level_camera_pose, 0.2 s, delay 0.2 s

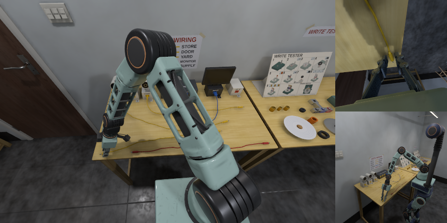R -338 715 287, -41 90 -12, 28 0 -96, 24. Base. Camera 739, 0 79 62, 100 0 0
R415679322459590488528500404024 B500500500

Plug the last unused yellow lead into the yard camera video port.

R415679322459590488528500404014
